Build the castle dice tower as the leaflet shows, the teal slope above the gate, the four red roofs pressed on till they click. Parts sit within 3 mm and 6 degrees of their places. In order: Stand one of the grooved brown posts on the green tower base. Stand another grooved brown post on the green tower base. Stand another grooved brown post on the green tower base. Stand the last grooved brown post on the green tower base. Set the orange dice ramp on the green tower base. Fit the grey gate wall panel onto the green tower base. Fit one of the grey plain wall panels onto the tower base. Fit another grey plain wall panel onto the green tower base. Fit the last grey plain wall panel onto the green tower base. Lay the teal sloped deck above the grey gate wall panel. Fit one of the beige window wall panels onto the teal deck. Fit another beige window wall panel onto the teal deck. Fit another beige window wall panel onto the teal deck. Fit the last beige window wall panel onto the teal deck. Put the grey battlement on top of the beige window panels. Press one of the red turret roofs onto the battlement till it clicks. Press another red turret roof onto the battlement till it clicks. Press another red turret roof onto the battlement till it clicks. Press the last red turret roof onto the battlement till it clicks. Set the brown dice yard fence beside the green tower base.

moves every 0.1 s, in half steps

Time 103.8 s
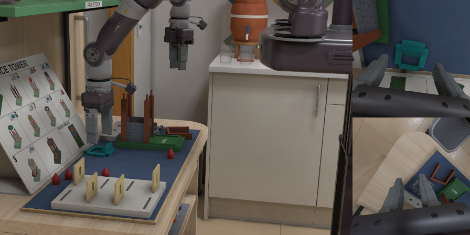C514 R498564676499600501564501423032e539451662 L447602592501600500475500403090e494495577

L502524499
L502536499500502500500
L502540499
L502536499
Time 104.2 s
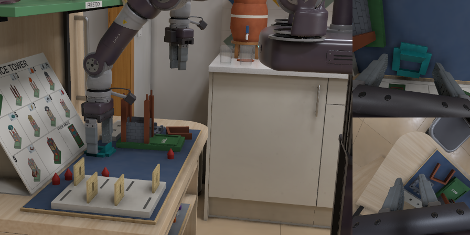C514 R498564676499600501564501423032e539451662 L447610592501600499474500404090e493501578

L502524499
L503512501
hold
hold
